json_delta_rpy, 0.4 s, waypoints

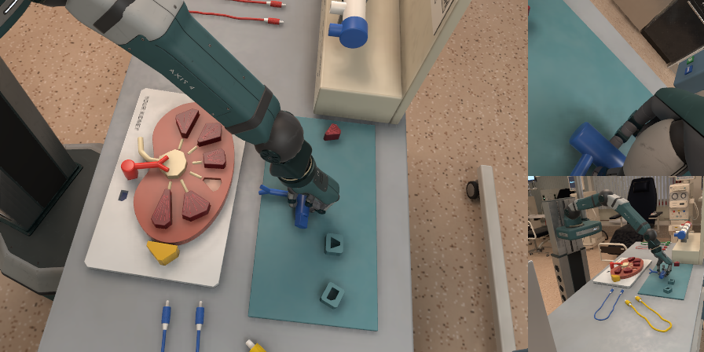R 742 93 876, -17 -14 -98, 94 27 -20, 12, tips 16 28 124, 15 66 125, 7 44 67. Camera 779 -253 1664, -15 42 -90, 90 44 5

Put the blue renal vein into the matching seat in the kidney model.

{"arm": {"position": {"x": -0.9, "y": 1.6, "z": 0.2}, "rotation": {"roll": -7.8, "pitch": -2.0, "yaw": 17.0}, "grip": 0.00, "thumb": {"thumb_x": -0.1, "thumb_y": 3.6, "thumb_z": -0.8}, "index": {"index_x": 0.4, "index_y": -3.3, "index_z": -0.7}, "middle": {"middle_x": -0.1, "middle_y": 0.0, "middle_z": -0.1}}}
